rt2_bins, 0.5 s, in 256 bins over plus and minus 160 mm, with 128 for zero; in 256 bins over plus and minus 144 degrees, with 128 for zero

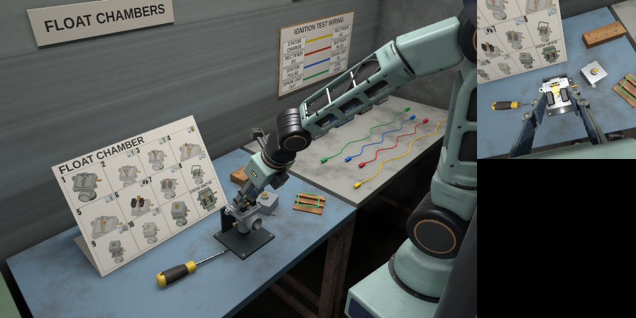R 418 194 149, 49 7 -87, 15 -99 0, 49. Base. Camera -198 622 719, 71 -47 -52, -56 -82 -3

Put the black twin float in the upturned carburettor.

0 128 128 130 128 128 128 169 128 128 128
